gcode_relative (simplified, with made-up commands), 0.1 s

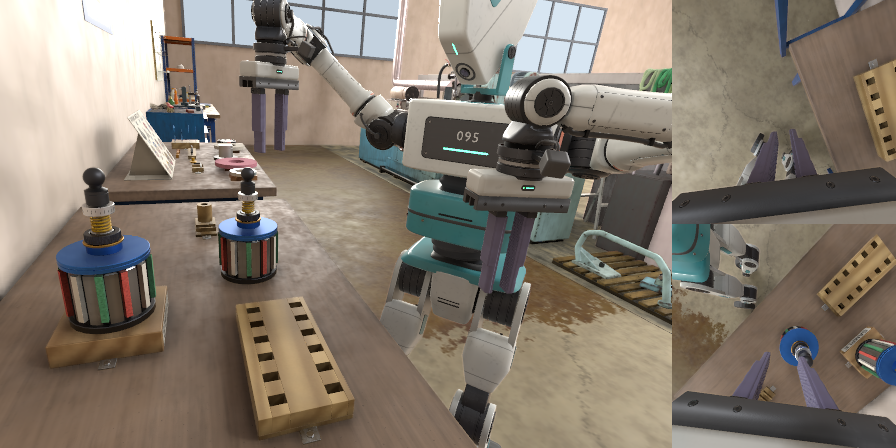R 396 -357 288, 1 0 -100, 100 -4 1, 50. L 476 154 157, 0 0 -100, 59 -80 0, 22. Base. Camera 1049 208 419, -81 -48 -33, -53 85 6

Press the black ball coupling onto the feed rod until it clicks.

T1 G91 G1 X-2.8 Y1.3 Z0.4 A-0.1 B0.1 C0.0 S70.7
